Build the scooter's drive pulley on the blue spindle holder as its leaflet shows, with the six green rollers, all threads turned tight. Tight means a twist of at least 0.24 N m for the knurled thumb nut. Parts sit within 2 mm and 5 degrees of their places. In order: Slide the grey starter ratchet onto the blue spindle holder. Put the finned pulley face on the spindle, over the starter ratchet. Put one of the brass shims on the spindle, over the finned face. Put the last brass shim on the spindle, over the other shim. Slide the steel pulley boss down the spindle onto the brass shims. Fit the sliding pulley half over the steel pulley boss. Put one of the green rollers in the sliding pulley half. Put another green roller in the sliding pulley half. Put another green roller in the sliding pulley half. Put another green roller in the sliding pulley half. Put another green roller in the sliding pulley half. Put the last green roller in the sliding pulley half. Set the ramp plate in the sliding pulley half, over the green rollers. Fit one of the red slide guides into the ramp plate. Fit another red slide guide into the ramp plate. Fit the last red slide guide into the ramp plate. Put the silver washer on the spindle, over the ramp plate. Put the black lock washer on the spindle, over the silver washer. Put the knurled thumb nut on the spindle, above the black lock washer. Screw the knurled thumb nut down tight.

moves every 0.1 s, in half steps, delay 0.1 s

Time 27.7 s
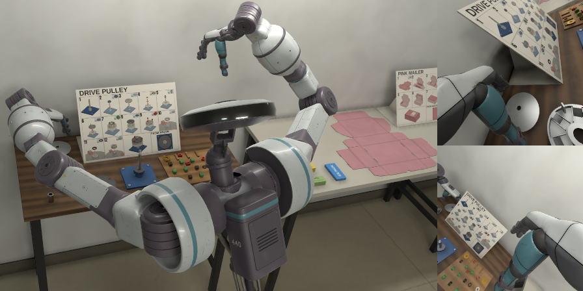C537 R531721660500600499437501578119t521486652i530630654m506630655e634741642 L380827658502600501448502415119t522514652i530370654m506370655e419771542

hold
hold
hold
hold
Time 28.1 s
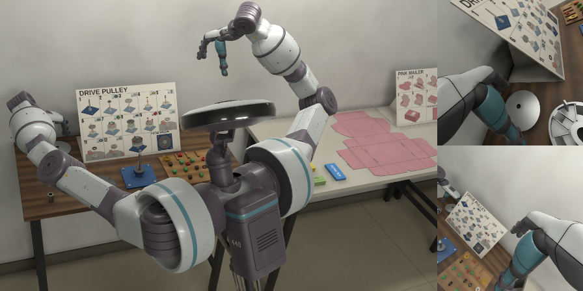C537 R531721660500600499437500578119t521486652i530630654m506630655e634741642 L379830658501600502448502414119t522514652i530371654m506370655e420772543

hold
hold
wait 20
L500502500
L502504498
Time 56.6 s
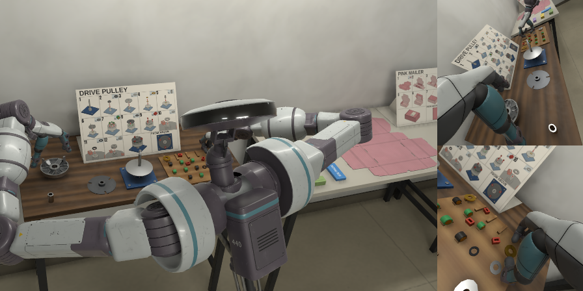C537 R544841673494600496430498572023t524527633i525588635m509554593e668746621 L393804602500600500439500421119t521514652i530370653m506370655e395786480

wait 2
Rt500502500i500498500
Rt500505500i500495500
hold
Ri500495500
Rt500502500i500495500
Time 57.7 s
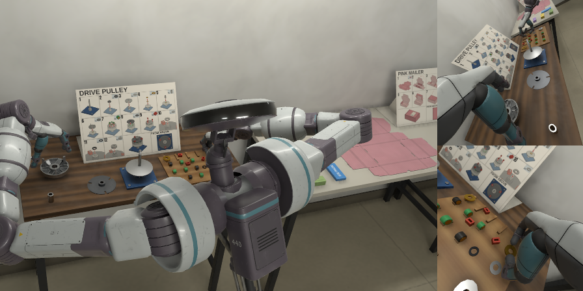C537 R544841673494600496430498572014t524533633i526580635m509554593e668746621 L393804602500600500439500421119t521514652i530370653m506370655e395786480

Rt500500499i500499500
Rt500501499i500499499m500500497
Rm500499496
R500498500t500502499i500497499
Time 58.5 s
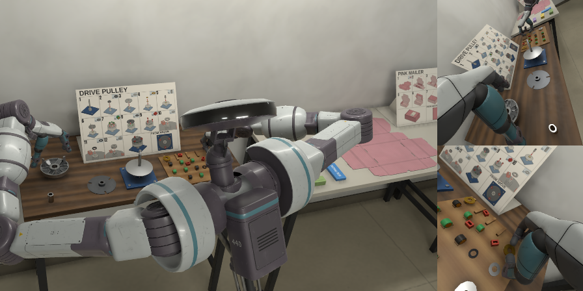C537 R543838673493600496430498572012t524534633i526578635m509554587e668746620 L393804602500600500439500421119t521514652i530370653m506370655e395786480

R449456468
R427456456
R409456444
R398452438e432492550
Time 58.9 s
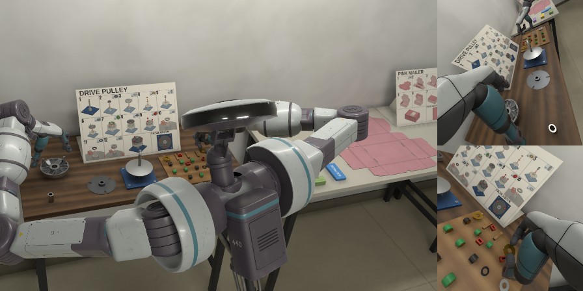C537 R532829666493600496430498572012t524534633i526578635m509555586e665745623 L393804601500600500439500421119t521514652i530370653m506370655e395786480

R392452433
R392448433
R393450431
R392450433e395486552
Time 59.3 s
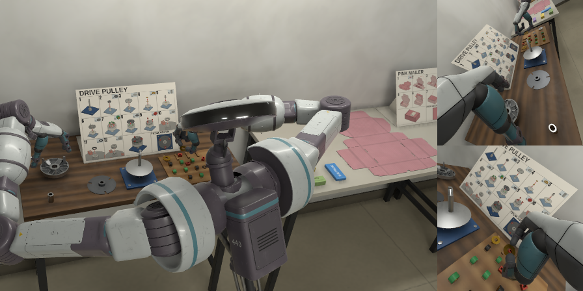C537 R511819653494600496430498572012t524534633i526578635m509555586e650744634 L393804602500600500439500421119t521514652i530370653m506370655e395786480

R391450431e383478550
R392450433e382480543
R400454437e384482535
R411460445e393482527
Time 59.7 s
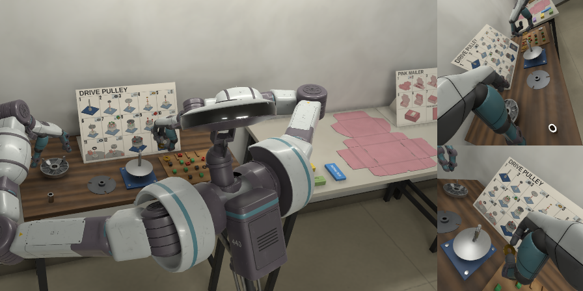C537 R489809640494600496430499572012t524534633i526578635m509555586e628741645 L393804602500600500439500421119t521514652i530370653m506370655e395786480

R429472456
R449484468
R473502483
R489512492
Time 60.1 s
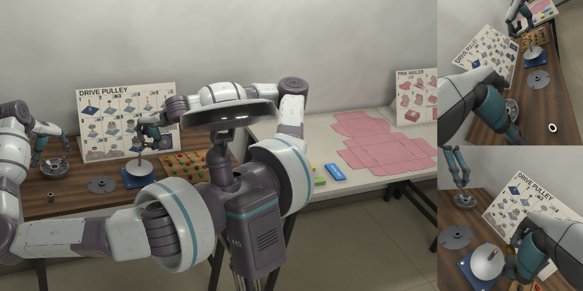C537 R475804632494600496430499572012t524534633i526578635m509555586e610739649 L393804602500600500439500421119t521514652i530370653m506370655e395786480

R500512500
R502506500
hold
hold
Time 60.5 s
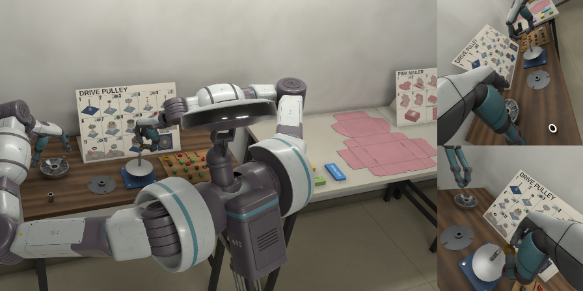C537 R475806632494600496430499572012t524534633i526578635m509555586e608740650 L393804602500600500439500421119t521514652i530370653m506370655e395786480

R492502490502500502500
R487502481
R484504479504500503500
R487504483
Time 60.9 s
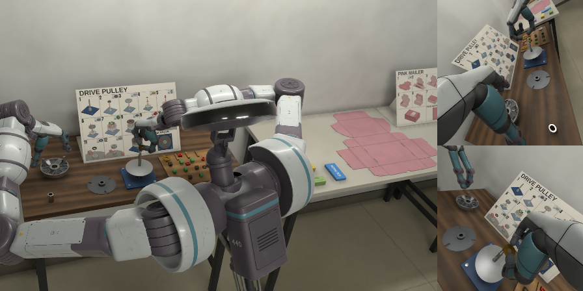C537 R473806630493600497430497572012t524534633i526578635m509555586e606741650 L393804602500600500439500421119t521514652i530370653m506370655e395786480

R492508488502500502500e489498502
R497514495
R500522500
R500528500
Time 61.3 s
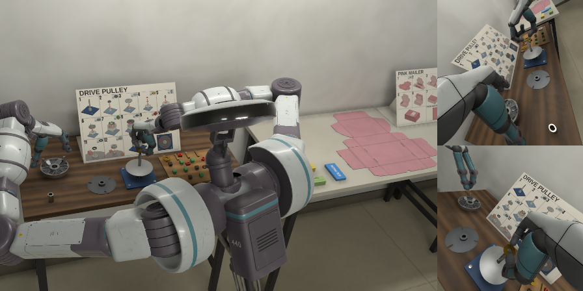C537 R471809628491600498430496572012t524534633i526578635m509555586e604741650 L393804602500600500439500421119t521514652i530370653m506370655e395786480

R500530500
R500530500
R500536500
R500546500
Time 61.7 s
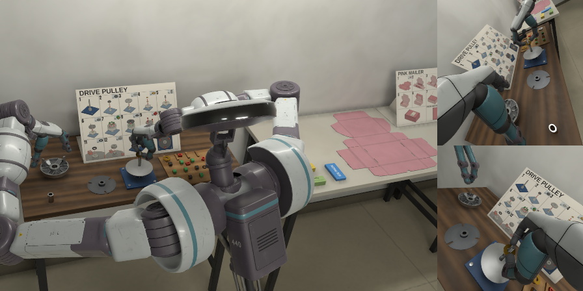C537 R471815628491600498430496572012t524534633i526578635m509555586e603744650 L393804602500600500439500421119t521514652i530370653m506370655e395786480

R500552500e494522499
R500552500e494520499
R500538500
R500528498
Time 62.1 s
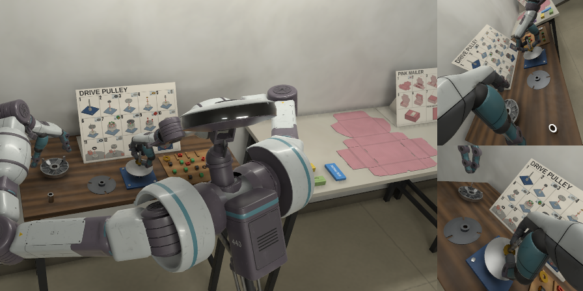C537 R472824628491600498430496572012t524534633i526578635m509555586e602748650 L393804602500600500439500421119t521514652i530370653m506370655e395786480

R500510500
R500504500
hold
hold
Rt500501500i500499499
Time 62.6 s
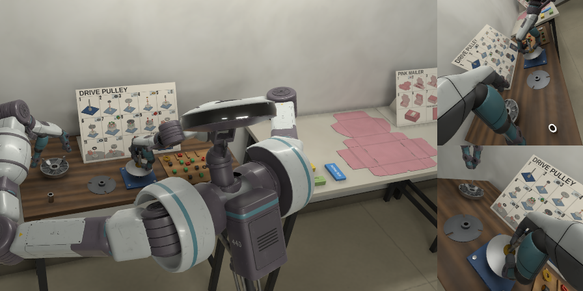C537 R471827628491600498430496572012t524534633i526578635m509555586e602751650 L393804602500600500439500421119t521514652i530370653m506370655e395786480

Rt501500500i500499500
Rt500499500i500501500
hold
Rt500498500i500502500
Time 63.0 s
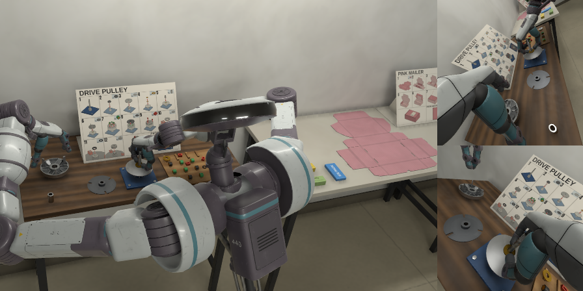C537 R472827628491600498430496572013t524534633i526579635m509555586e602751650 L393804602500600500439500421119t521514652i530370653m506370655e395786480

Rt500496500i499506500m500500503
Rt500492502i499509500m500500505
Rt500494500m500500505
Rt500498500m500500504
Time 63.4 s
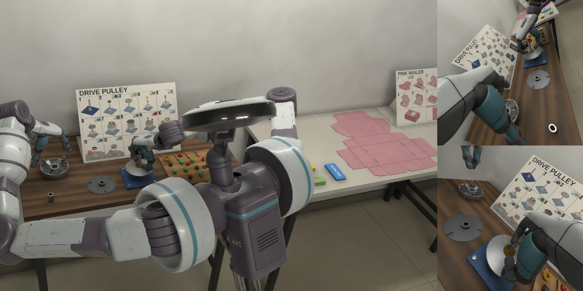C537 R471827628491600498430496572022t524528634i525586636m509554589e602751650 L393804602500600500439500421119t521514652i530370653m506370655e395786480

hold
R500494500m500500502
R500482500
R505474507500492500500
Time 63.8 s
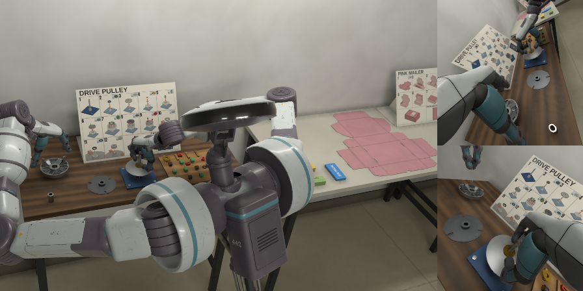C537 R471826628491600498430496572023t524527633i525588636m509554593e602750650 L393804602500600500439500421119t521514652i530370653m506370655e395786480

R513478517500482500500
R524490533500470498500
R536504547498458498500e571476489
R542516559498450498500e574470487
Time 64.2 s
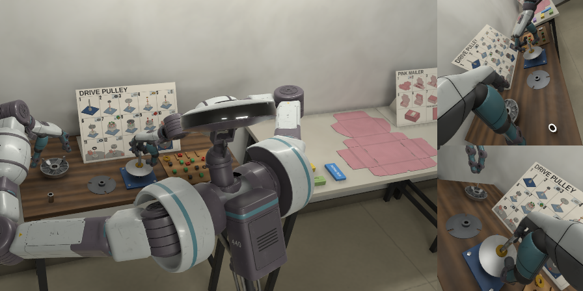C537 R475823632493600497421496561023t524527633i525588636m509554593e608748649 L393804601500600500439500421119t521514652i530370653m506370655e395786480

R545520565498444500500e566468486
R543522563498446500500e553468487
R538514560498452500500e536472490
R535514553498456498500e523482494
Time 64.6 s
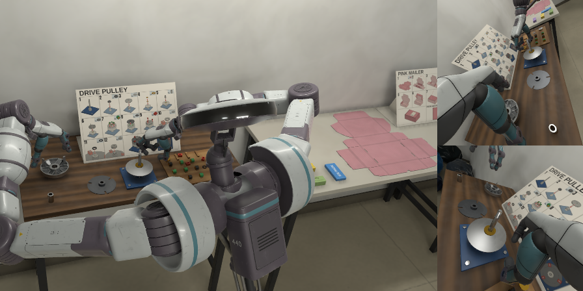C537 R484826644495600495404497528023t524527633i525588636m509554593e621742647 L393803602500600500439500421119t521514652i530370653m506370655e395786480

R536518549498456498500e513500496
R533516551498458500500e513520496
R533516551498458500500e513542496
R530520544498460498500e507550497
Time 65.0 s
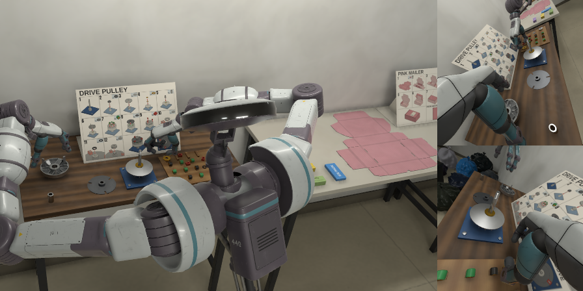C537 R492830655498600493400498495023t524527633i525588636m509554593e625743645 L393804601500600500439500421119t521514652i530370653m506370655e395786480

R526522537500466498500
R514524523500478500500
R506524509500488500500
hold
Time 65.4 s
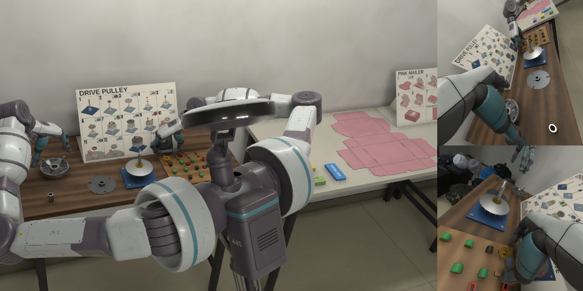C537 R496834660500600493402498478023t524527633i525588636m509554593e625749645 L393804602500600500439500421119t521514652i530370653m506370655e395786480

R500504500
R500500500
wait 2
R501506494
R502514488
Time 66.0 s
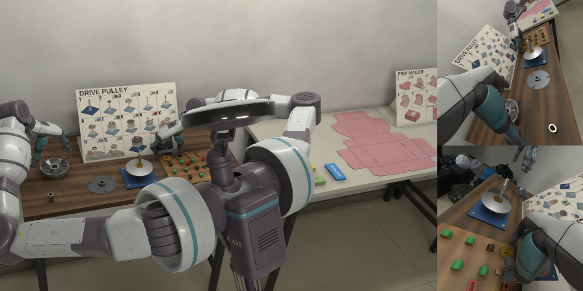C537 R496835660500600493403498477023t524527633i525588636m509554593e625750645 L393804602500600500439500421119t521514652i530370653m506370655e395786480

R503520486
R501520492
R500514498
R500508500
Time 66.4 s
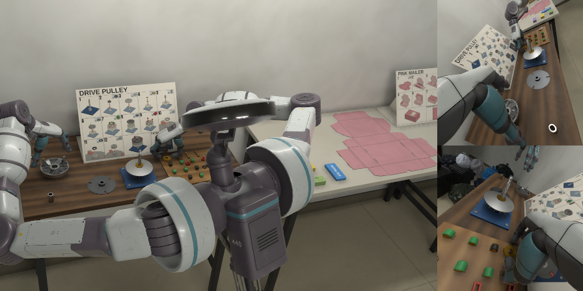C537 R496838658500600493403498477023t524527633i525588636m509554593e625751645 L393804602500600500439500421119t521514652i530370653m506370655e395786480

hold
hold
hold
Rt500503500i500497500
Rt500505500i501495500
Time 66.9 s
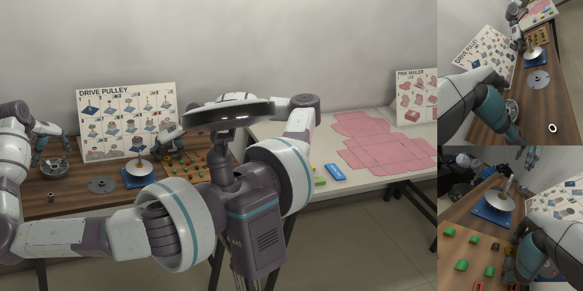C537 R496839658500600493403498477023t524528633i525588636m509554593e625751645 L393804602500600500439500421119t521514652i530370653m506370655e395786480

Ri501495500
Ri501495500
Rt500502500i500495500
Rt500502500i500495500
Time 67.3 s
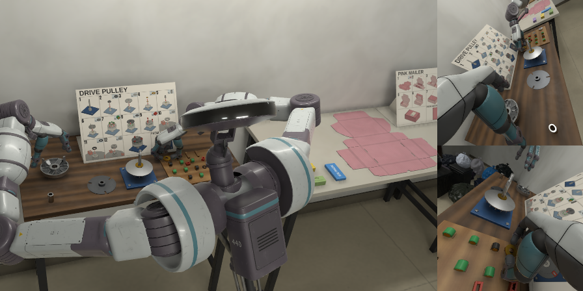C537 R496839658500600493403498477015t524532633i526582636m509554593e625751645 L393804602500600500439500421119t521514652i530370653m506370655e395786480

Rt500502500i500495500
Rt500499500i500499500
Rt500501499i500498499m500500498
Rm500499496
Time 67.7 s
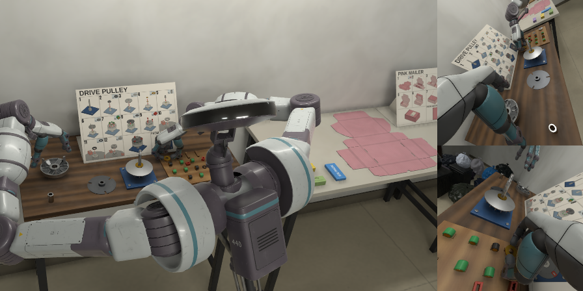C537 R496839658500600493403498477013t524533634i526579636m509554593e625751645 L393804602500600500439500421119t521514652i530370653m506370655e395786480

R500498500t500503499i500497499
R500490500m500500496
R498480500m500500497
R495466495m500501497
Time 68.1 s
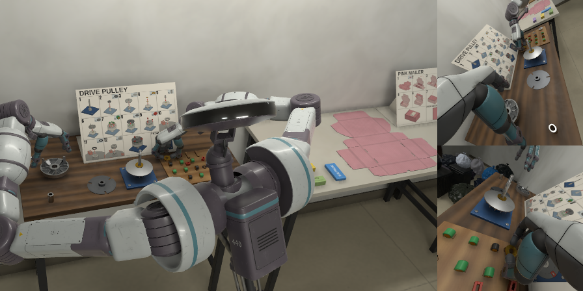C537 R496838658500600493403498477012t524534633i526579636m509554588e625751645 L393804602500600500439500421119t521514652i530370653m506370655e395786480

R486454485e495476503
R473446473
R459440460500498498500
R447434447
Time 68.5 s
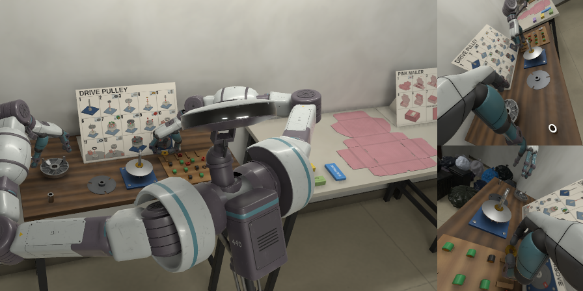C537 R491827653500600493403499477012t524534633i526579636m509555586e623746646 L393804602500600500439500421119t521514652i530370653m506370655e395786480

R438428440e455466512
R435426435e453462512
R437426435e447462511
R444434441500498502500e454466508
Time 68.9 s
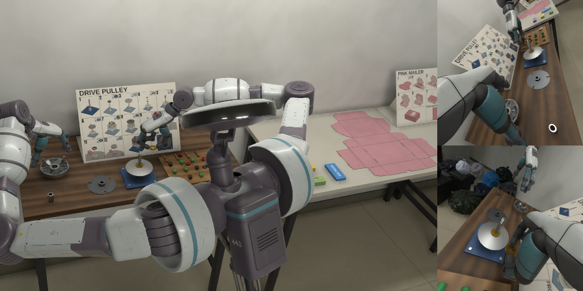C537 R480815642501600493403499477012t524534633i526579636m509555586e616741648 L393804602500600500439500421119t521514652i530370653m506370655e395786480

R452446450e456476506
R464464465e469486504
R474482475e473492503
R486500487
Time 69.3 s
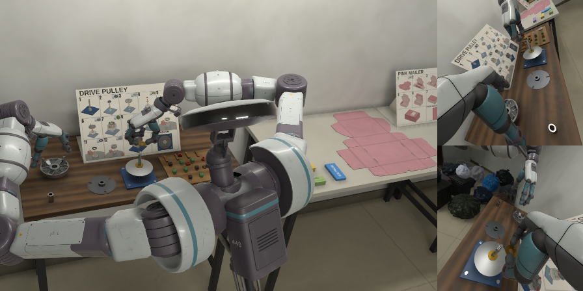C537 R470805634500600493403499476012t524534633i526579636m509555586e608736650 L393804601500600500439500421119t521514652i530370653m506370655e395786480

R495514493
hold
hold
hold
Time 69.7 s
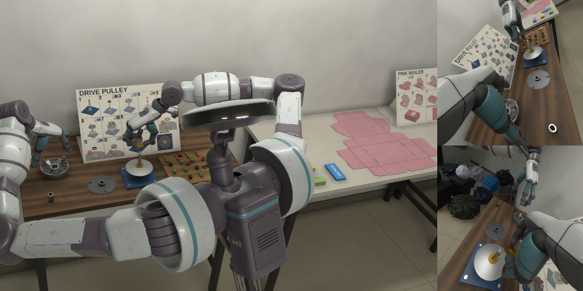C537 R469806632500600493403499476012t524534633i526579636m509555586e606736650 L393804602500600500439500421119t521514652i530370653m506370655e395786480

hold
R504502489504500503500
R508504477505500505500
R509504473507500507500
R508504477505500507500
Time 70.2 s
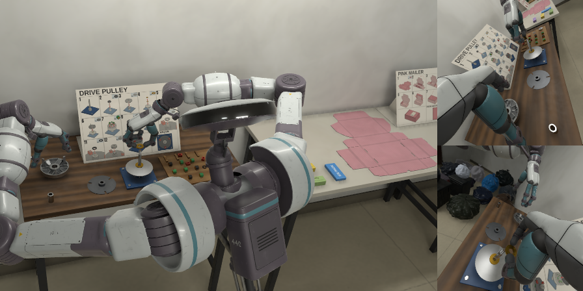C537 R470807630498600495403497476012t524534633i526579636m509555586e608736649 L393804602500600500439500421119t521514652i530370653m506370655e395786480

R505508487
R503514496
R500522500
R500530500e494506501
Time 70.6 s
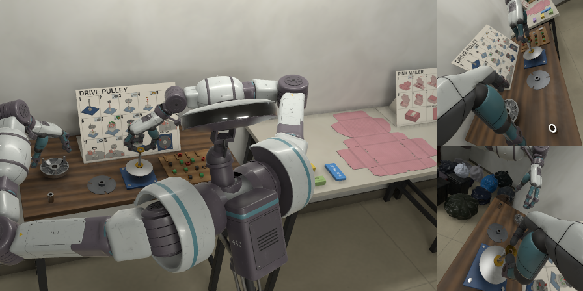C537 R471808627496600497403495476012t524534633i526579636m509555586e609737649 L393804601500600500439500421119t521514652i530370653m506370655e395786480

R500530500
R500526500
R500532502
R500544500
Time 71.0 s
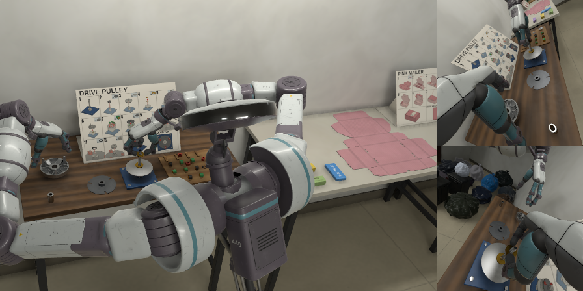C537 R471814627496600497403495476012t524534633i526579636m509555586e608738649 L393804602500600500439500421119t521514652i530370653m506370655e395786480

R500552500
R500548500e494516501
R500540500
R500524498
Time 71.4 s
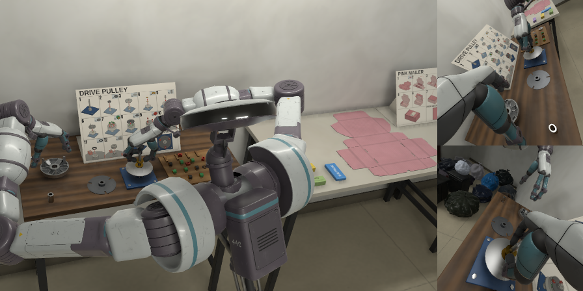C537 R471823627496600497403495476012t524534633i526579636m509555586e607742650 L393804602500600500439500421119t521514652i530370653m506370655e395786480

R500512498
hold
hold
hold
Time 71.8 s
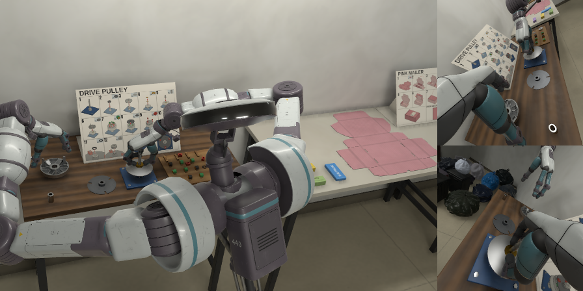C537 R471826627496600497403495476012t524534633i526579636m509555586e607744650 L393804602500600500439500421119t521514652i530370653m506370655e395786480

Li499500500m500501500
Li497500500m500518500
Li494500500m500550484
Li493500499m502568457
Li494500499m503555442
Li497499499m503527455
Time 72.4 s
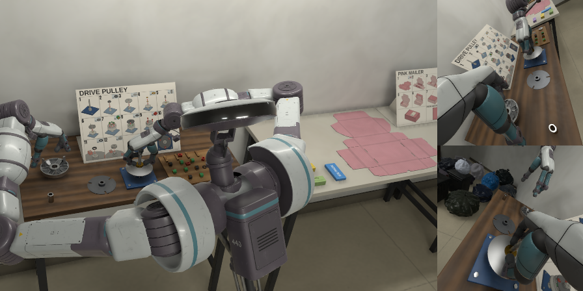C537 R471826627496600497403495476012t524534633i526579636m509555586e607744650 L393804602500600500439500421092t521514652i524372654m506431627e395786480

Lm501507478
Lm500501493
hold
Rt500501500i501498499 Lt500497501i499504500
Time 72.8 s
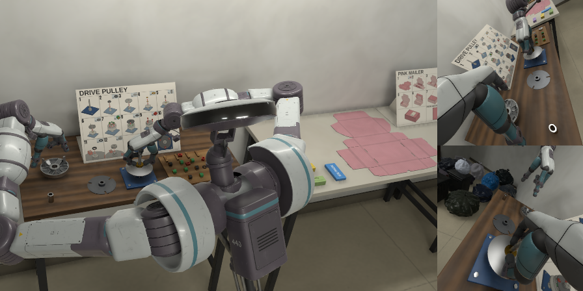C537 R471826627496600497403495476012t524534633i526579636m509555586e607744650 L393804602500600500439500421084t521514652i522375654m508445593e395786480

Rt500501500i500499500 Lt500493501i499507500
Rt500499500i500501500 Lt500490501i499509500
Lt500489501i500508499
Rt500498500i500502500 Lt500490500i500508499
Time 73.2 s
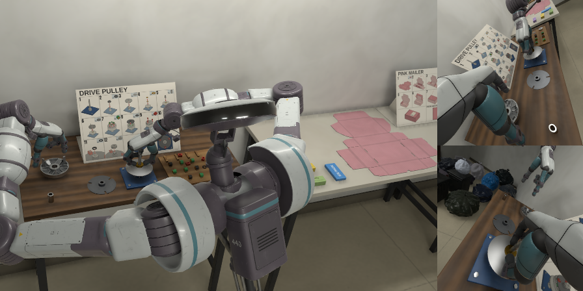C537 R471826627496600497403495476013t524534634i526580636m509555586e607744650 L393804602500600500439500421070t522506653i521384655m508445593e395786480

Rt500498500i500502500 Lt500490500i500509500
Rt500495500i499505500 Lt500489500i500510496
Ri499506499m500500503 Lt500490499i501510491
Rt500498500m500499505 Lt500490494i502510486
